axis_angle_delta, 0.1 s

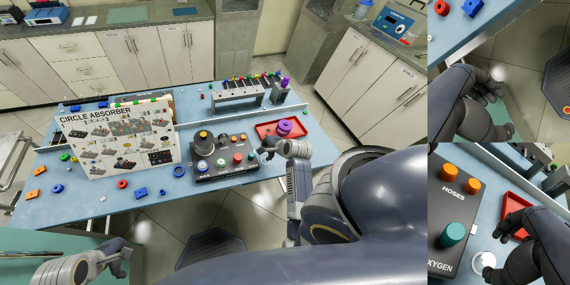R 383 -370 83, 0 1 -100, 96 -27 -1, 43, tips 15 18 125, 23 76 125, 6 76 125, -10 40 66, -21 39 59. L 157 252 93, -47 0 -88, -88 0 47, 40, tips 15 -19 124, 21 -75 125, 4 -74 126, -12 -75 122, -27 -77 109. Base. Head -18 56. Camera 98 -22 738, 53 -17 -83, -31 -95 0

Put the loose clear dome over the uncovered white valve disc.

right position: -0.1 -1.2 -1.9; rotation: -0.18 -0.08 -0.98 3.6; thumb: 0.0 0.0 0.0; index: 0.0 0.0 0.0; middle: 0.0 0.0 0.0; ring: 0.0 0.0 -0.1; little: 0.0 0.0 0.0
left position: 0.0 0.0 0.0; rotation: -0.19 -0.98 0.02 0.1; gripper: 4.0; thumb: 0.0 0.1 0.0; index: 0.0 0.1 0.0; middle: 0.0 0.0 0.0; ring: 0.0 0.0 0.0; little: 0.0 0.0 0.0
base: 0.0 0.0 0.0
